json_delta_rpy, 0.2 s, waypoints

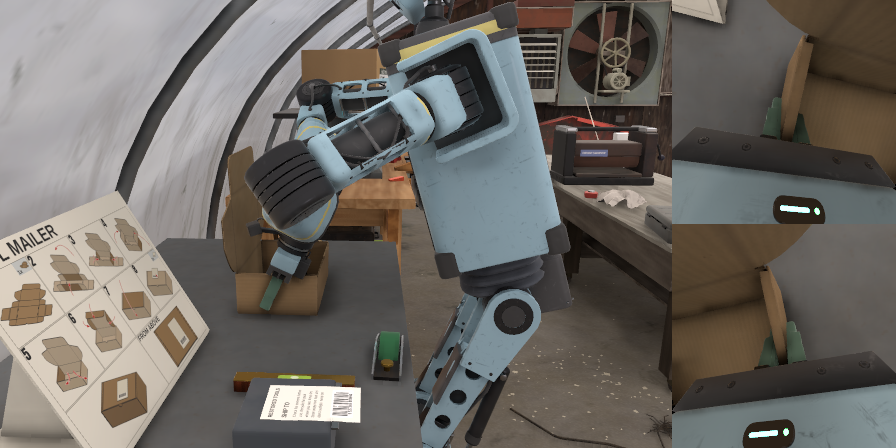R 391 -34 39, 44 4 -90, 10 -99 0, 9. L 367 210 27, 42 4 -91, 10 -100 0, 9. Base. Camera 46 1244 446, 17 -96 -24, -98 -17 0

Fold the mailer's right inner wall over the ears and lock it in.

{"right": {"position": {"x": 0.1, "y": -1.4, "z": -8.0}, "rotation": {"roll": -0.4, "pitch": 0.3, "yaw": -0.1}, "grip": 0.07}, "left": {"position": {"x": 0.1, "y": -0.1, "z": -6.8}, "rotation": {"roll": -0.1, "pitch": -0.5, "yaw": 0.0}, "grip": 0.04}, "base": {"forward": 0.2, "left": -0.1, "turn_left": 0.0}}
